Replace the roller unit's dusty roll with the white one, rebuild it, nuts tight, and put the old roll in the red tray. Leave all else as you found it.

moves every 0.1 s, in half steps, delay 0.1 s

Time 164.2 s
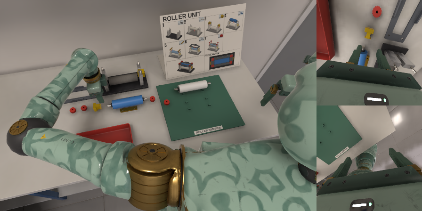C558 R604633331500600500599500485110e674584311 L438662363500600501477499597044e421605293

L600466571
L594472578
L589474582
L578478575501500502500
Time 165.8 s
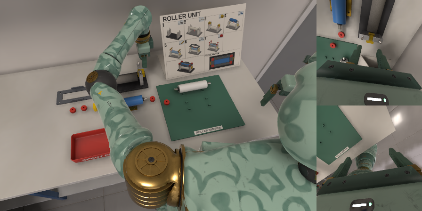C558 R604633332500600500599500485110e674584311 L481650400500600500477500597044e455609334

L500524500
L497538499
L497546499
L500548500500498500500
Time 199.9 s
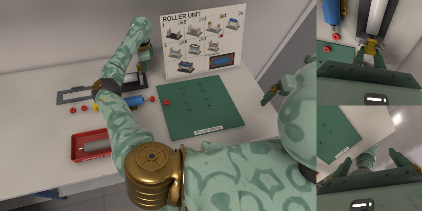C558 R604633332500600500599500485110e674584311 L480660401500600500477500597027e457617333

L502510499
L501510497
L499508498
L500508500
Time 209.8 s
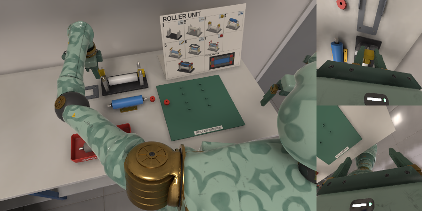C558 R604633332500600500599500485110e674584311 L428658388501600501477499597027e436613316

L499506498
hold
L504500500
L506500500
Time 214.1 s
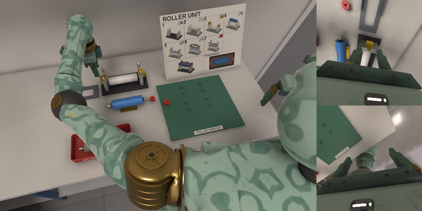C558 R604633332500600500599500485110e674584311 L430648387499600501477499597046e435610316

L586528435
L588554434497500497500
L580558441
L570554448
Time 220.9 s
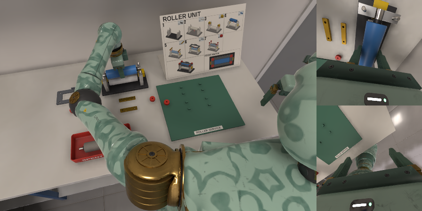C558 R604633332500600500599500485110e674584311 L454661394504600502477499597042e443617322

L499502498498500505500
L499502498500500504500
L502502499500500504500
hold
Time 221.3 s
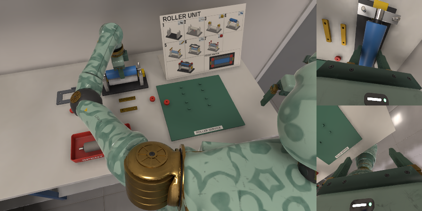C558 R604633332500600500599500485110e674584311 L454662394502600501477499597042e444617322

L502500499
L502502499
L501504497
L499506498
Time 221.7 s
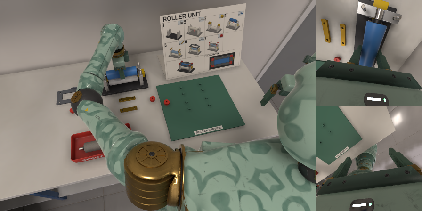C558 R604633332500600500599500485110e674584311 L455663394501600501477499597042e444617323

hold
L500498500
hold
hold
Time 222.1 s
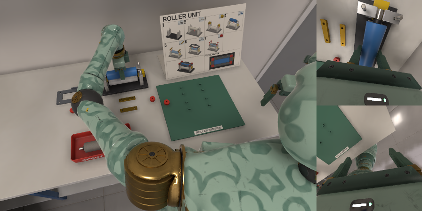C558 R604633332500600500599500485110e674584311 L454664394500600501477499597042e444618323

L501498497
hold
hold
L500498500500500500516
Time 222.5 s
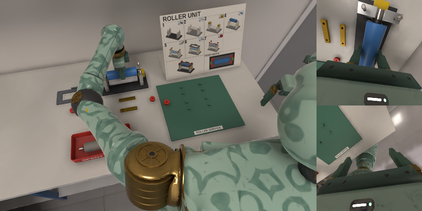C558 R604633332500600500599500485110e674584311 L455664394500600501477499597042e444618323

hold
hold
L499490498
L499474498
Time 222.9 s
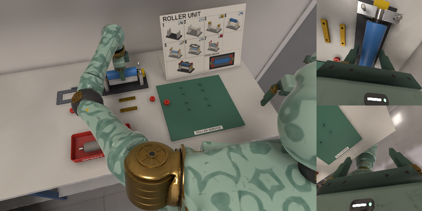C558 R604633332500600500599500485110e674584311 L455664394500600501477499597058e444618323

L501454497
L503436492
L506448476500480500500
L508478454500448500500
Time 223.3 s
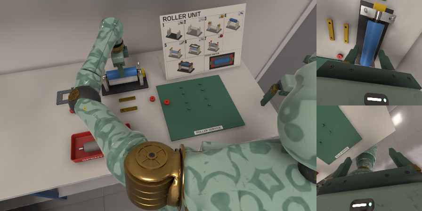C558 R604633332500600500599500485110e674584311 L455655394500600501477499597058e443614323

L514508435498422501500
L516524425497408499500
L518534418497400499500
L519536416497400499500
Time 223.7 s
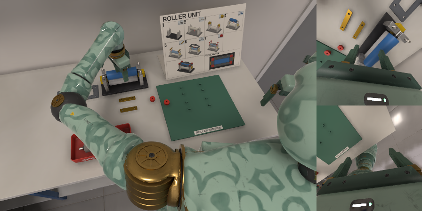C558 R604633332500600500599500485110e674584311 L457654381499600502432498573058e434611314

L519536422497402499500
L515534432497406499500
L513532444499420498500
L510532453499438498500
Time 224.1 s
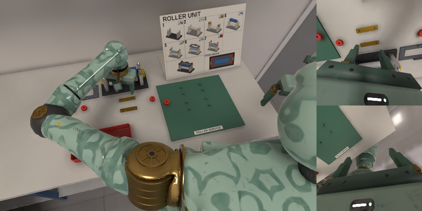C558 R604633332500600500599500485110e674584311 L461662366499600501400499509058e426608303

L509536462499462498500
L508542469499484498500
L505542481
L502534493
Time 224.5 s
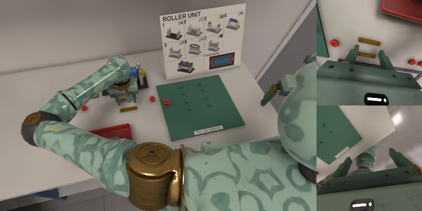C558 R604633332500600500599500485110e674584311 L463670357500600501402500478058e424608297

L499520498
hold
hold
L502500499
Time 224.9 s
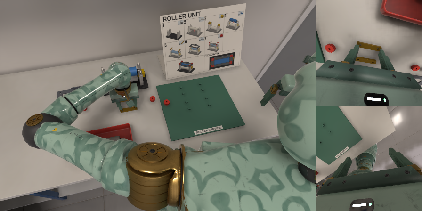C558 R604633332500600500599500485110e674584311 L463675356500600500402500478058e424610297

hold
hold
L499498498500500500537
hold
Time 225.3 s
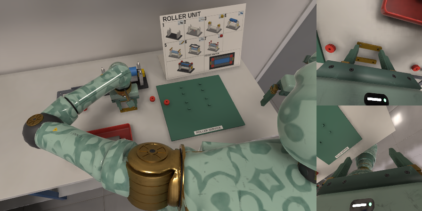C558 R604633332500600500599500485110e674584311 L463675356500600500402500478058e424610297

hold
L500500500
hold
L500508500
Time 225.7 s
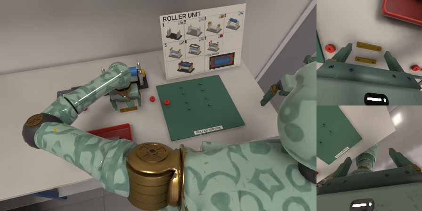C558 R604633332500600500599500485110e674584311 L463675356500600500402500478095e424610297

L500520500
L502526499
L502524499
L499516498
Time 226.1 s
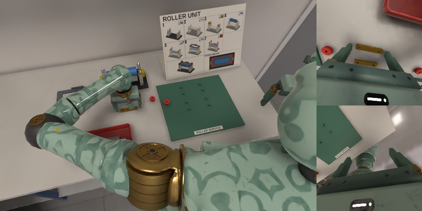C558 R604633332500600500599500485110e674584311 L464679357500600500402500478095e424611297

hold
L500500500500498500500
hold
L500498500500500500460
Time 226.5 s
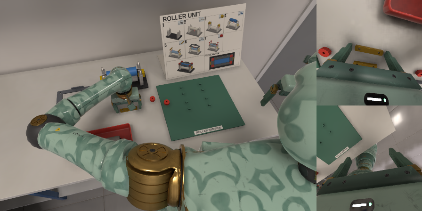C558 R604633332500600500599500485110e674584311 L463681357500600500403500478095e425612297

L499498498500500500460
L499498498500500500460
L502500499500500500490
L500498500500500500490
L501488502500500500490
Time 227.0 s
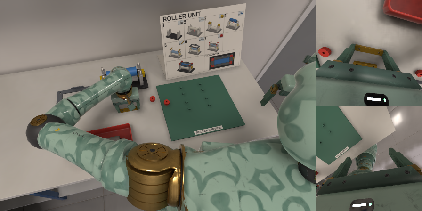C558 R604633332500600500599500485110e674584311 L463681356500600500403500478079e425612297

L501474504
L505460513500506500500
L507452525500512500500
L509454535500528500500
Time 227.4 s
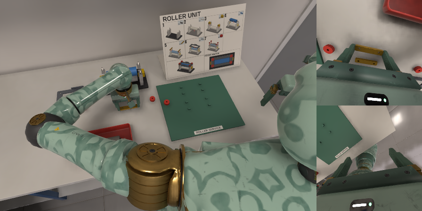C558 R604633332500600500599500485110e674584311 L464676358500600500402500479079e425611298

L511462539500550500500
L513460546500564500500
L515454556500570500500
L518450564501570502500
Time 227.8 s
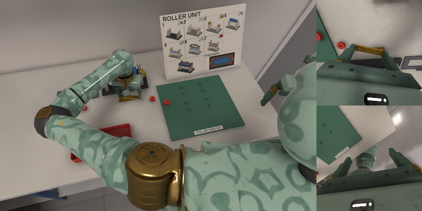C558 R604633332500600500599500485110e674584311 L466667367500600500401500513079e428611305

L519448568503570501500
L518446568502570499500
L518446568502572499500
L517452562503570501500
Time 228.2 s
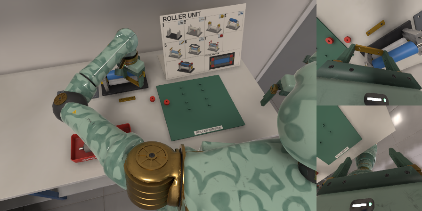C558 R604633332500600500599500485110e674584311 L470656381500600500421500562079e437611318

L516460554503566501500
L511472541503560501500
L507482529503552501500
L506494528501536502500
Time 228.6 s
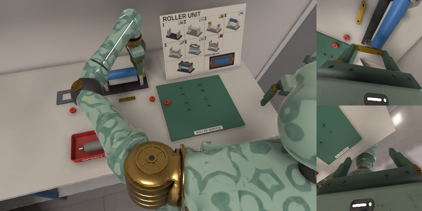C558 R604633332500600500599500485110e674584311 L473647393500600500461500592079e447609327

L508508533501516502500
L508518527
L505524513
L500520500502498499500
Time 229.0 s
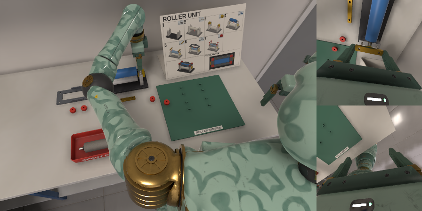C558 R604633332500600500599500485110e674584311 L475648399499600500478500597079e453610332

hold
hold
hold
hold
hold
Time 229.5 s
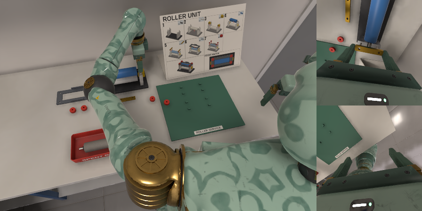C558 R604633332500600500599500485110e674584311 L475651399500600501477499597079e453612332

hold
L500500500
L500504500498500501500
L502506499
L503508501
L502510499
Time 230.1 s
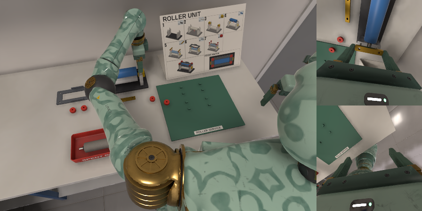C558 R604633332500600500599500485110e674584311 L475652399499600500477500597079e454612332

L499510498
L499508498501500502500
L502508499502500506500
L504508499505500509500
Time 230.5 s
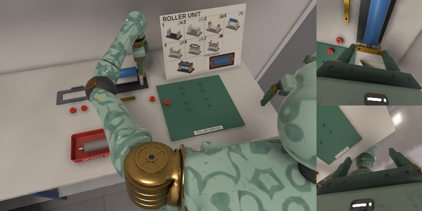C558 R604633332500600500599500485110e674584311 L475655399497600501477499597079e454614332

L501508497
L499508498
L500508500
L502506499
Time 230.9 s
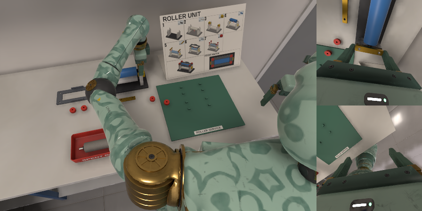C558 R604633332500600500599500485110e674584311 L475657399495600502477497597079e454615331

L502504499497500499500
L502504499496500495500
L501504502498500494500
L500504500498500494500
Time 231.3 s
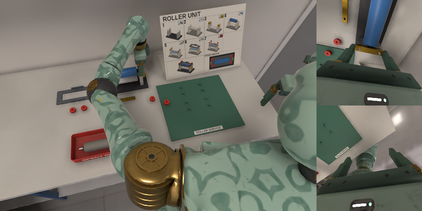C558 R604633332500600500599500485110e674584311 L475658399497600500477499597079e455615331

L500502500
L500504500
hold
hold
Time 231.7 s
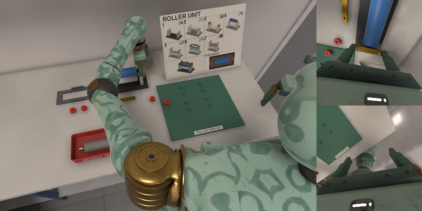C558 R604633331500600500599500485110e674584311 L475659399499600500477500597079e455616332

hold
L500500500
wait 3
L500500500500500500515
hold
hold
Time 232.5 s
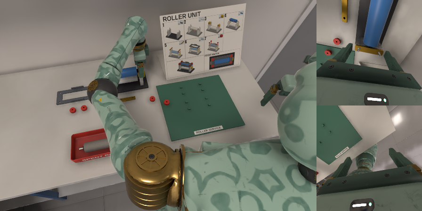C558 R604633332500600500599500485110e674584311 L476659400499600500477500597094e455616331

hold
L499494498
L499480498
L500466496500498500500
L501454485500494500500
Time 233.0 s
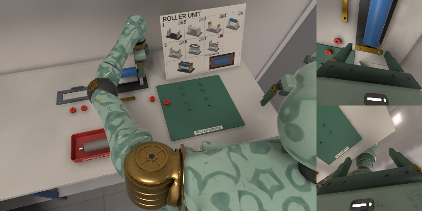C558 R604633332500600500599500485110e674584311 L475658400499600500477500597094e455615332

L500458472500480500500
L499476458500450500500
L498498445497422499500
L494514434497408499500
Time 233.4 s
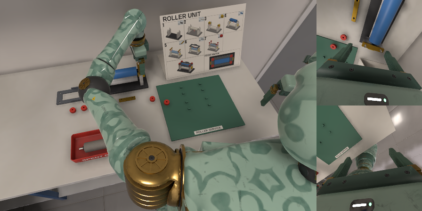C558 R604633332500600500599500485110e674584311 L476650394499600500459499591094e449611329

L486524430500406500500
L472534433500404500500
L461540442499406498500
L454544453499412498500
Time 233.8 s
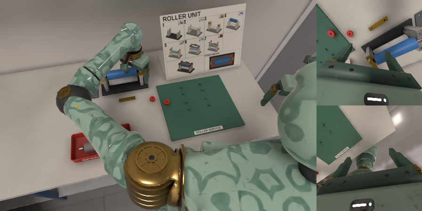C558 R604633332500600500599500485110e674584311 L472655380499600500410499543094e437609318

L456544463499422498500
L463542471500438500500
L472540478500458500500
L482542487500480500500
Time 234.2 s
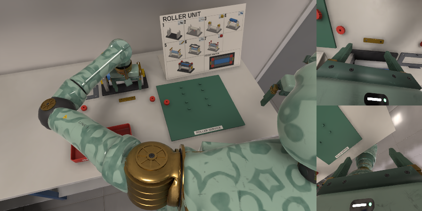C558 R604633332500600500599500485110e674584311 L463664372500600500401500486094e429609308

L489542494
L496536495
L499524496
L500508500
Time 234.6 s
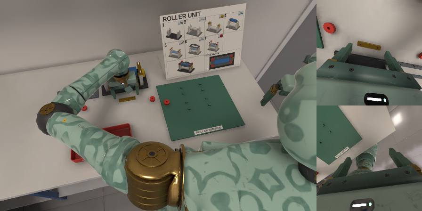C558 R604633332500600500599500485110e674584311 L460673370500600500403500477094e429611306

hold
hold
hold
hold
L500514500
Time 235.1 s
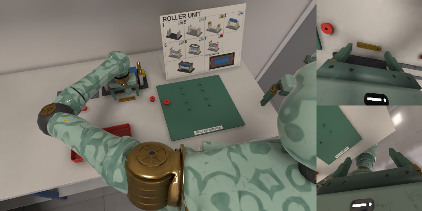C558 R604633332500600500599500485110e674584311 L460675370500600500403500477094e429612306

L500526500
L500528500
L500522500
hold
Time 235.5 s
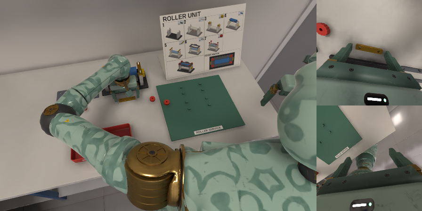C558 R604633332500600500599500485110e674584311 L460680371500600500403500477094e429613306

hold
hold
L500500500500500500460
L500500500500500500460
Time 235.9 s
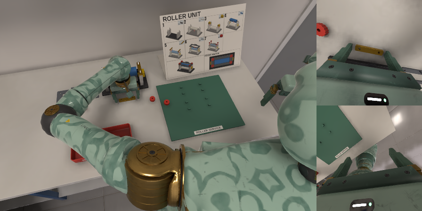C558 R604633332500600500599500485110e674584311 L460680371500600500403500477092e430614306

L502500499500500500460
L499500498500500500490
L499490498500500500490
L497476499500500500490
L490456502
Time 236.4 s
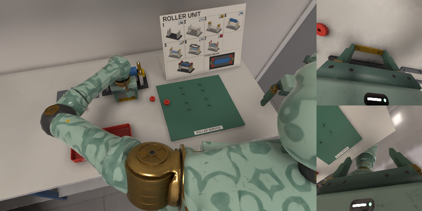C558 R604633332500600500599500485110e674584311 L460679370500600500403500477079e429614306

L475440503
L462426506
L445416508
L437412514498506501500
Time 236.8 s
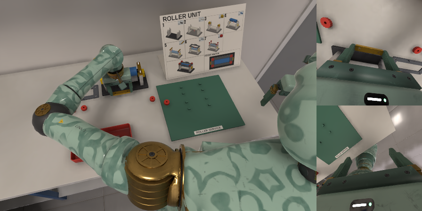C558 R604633332500600500599500485110e674584311 L454665371500600500403500477079e427609305

L440420521498514501500
L452438525500530500500
L468462523500552500500
L479476519500566500500
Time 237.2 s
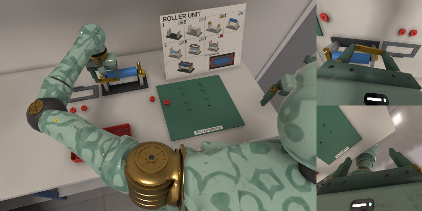C558 R604633332500600500599500485110e674584311 L442650376501600500400500494079e427604305

L484480519500570500500
L484482521500568500500
L488484524502568499500
L490488523503568501500
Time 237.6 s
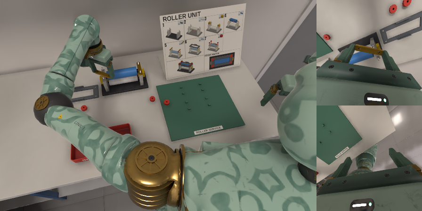C558 R604633332500600500599500485110e674584311 L438646380501600499411501545079e429604310

L489490521501570502500
L490492519500568500500
L491494516502564499500
L494496513503560501500
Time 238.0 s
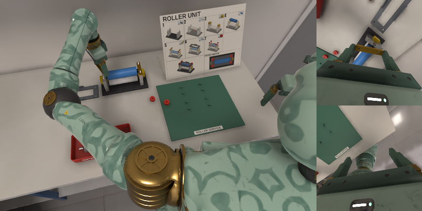C558 R604633332500600500599500485110e674584311 L436645385500600499445501583079e433605314

L495496510501552502500
L494506511500538500500
L491522516500520500500
L493532515
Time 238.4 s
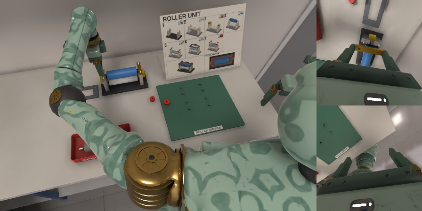C558 R604633332500600500599500485110e674584311 L435646388500600499476501597079e435606317

L497528508
L500520500
hold
hold
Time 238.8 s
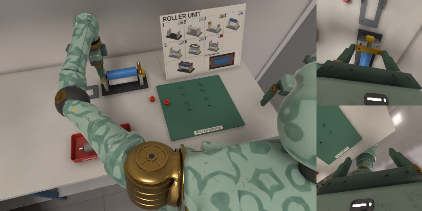C558 R604633332500600500599500485110e674584311 L434651389500600499477500597079e437609319

hold
L500498500
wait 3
L499500498
L499504498502502499500
L502508499
